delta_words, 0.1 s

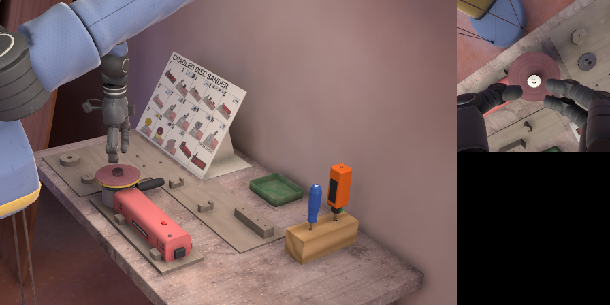R -263 871 1694, 1 100 0, 1 0 100, 33, tips 0 -29 158, 15 27 160, -15 27 160. Base. Camera 1026, 2 45 89, 100 -5 0

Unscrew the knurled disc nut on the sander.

R down 9 ccw 1t500500500i500500500m500500500 B500500500
